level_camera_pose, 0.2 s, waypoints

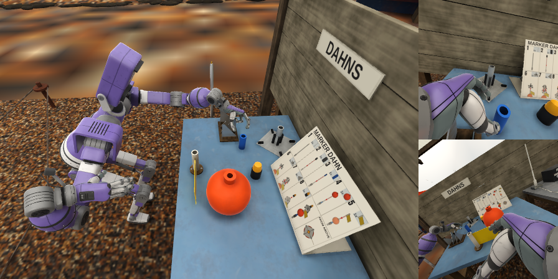R -343 614 429, 27 47 84, 95 0 -30, 96, tips 15 -12 123, 21 106 124, 4 106 125, -13 107 122. L 160 747 834, 20 74 -64, -95 0 -30, 60, tips 15 -9 124, 24 -84 125, 7 -84 125, -10 -41 66. Base. Camera 1658, -1 71 71, 100 2 0
R414653357527547584595500470096t500500500i500500500m500500500r500500500 L540687459520574436405500470060t500500500i500500500m500500500r500500500 B500500500

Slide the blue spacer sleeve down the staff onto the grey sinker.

L541693454520574436405500470060r499500499
